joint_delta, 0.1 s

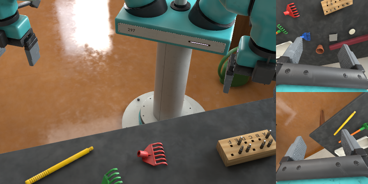R joints -7 38 79 -22 68 13, 702 -272 1054, 0 0 -100, -5 100 0, 86. L joints -8 34 77 -21 73 17, 688 281 1102, -1 0 -100, -4 100 0, 87. Camera 1173 196 1544, -66 -21 -72, -31 95 1

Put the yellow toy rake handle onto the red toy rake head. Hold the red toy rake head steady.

R498516491499494435496 L496509507506487567496
